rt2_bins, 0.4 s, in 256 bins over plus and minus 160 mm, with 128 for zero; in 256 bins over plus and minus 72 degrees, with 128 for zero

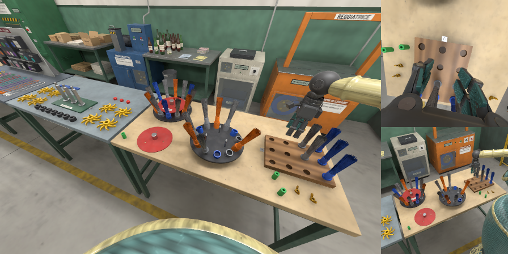R 743 -313 170, -5 2 -100, 97 -24 -6, 58. Base. Camera 131 23 627, 72 21 -67, 28 -96 0

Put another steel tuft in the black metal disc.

0 108 67 99 126 124 128 123 128 128 128
